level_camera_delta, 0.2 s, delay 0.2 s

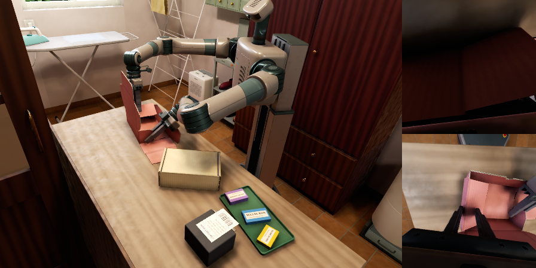R -300 689 1261, 7 98 -17, 45 -18 -88, 39. L -219 747 1058, -72 58 -38, 47 0 -89, 11. Base. Camera 767, 3 55 83, 100 -6 0

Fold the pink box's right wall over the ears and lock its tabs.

R498525504504500501497 L502483501501500497529 B500500500
